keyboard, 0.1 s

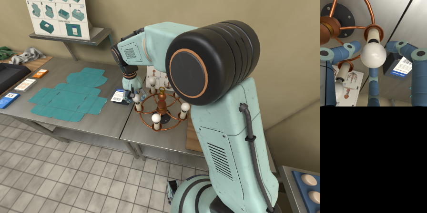R -129 482 410, 1 100 0, -94 1 34, 49, tips 0 -33 147, 28 16 146, -28 16 146. Base. Head -4 54. Camera 1547, 0 81 59, 100 0 0

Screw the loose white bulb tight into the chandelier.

> f1 q12
